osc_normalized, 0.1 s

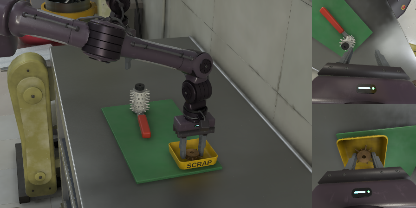R 605 -305 28, 0 1 -100, -100 -5 0, 45. L 453 46 178, 0 0 -100, -68 73 0, 68. Base. Camera 154 -1512 872, 24 85 -47, 97 -25 3

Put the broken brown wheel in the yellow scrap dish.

[-0.001, 0.001, -0.004, 0.000, 0.000, 0.000, -0.01, 0.000, 0.000, 0.000, 0.000, 0.000, 0.000, -0.24, 0.000, 0.000, 0.000]
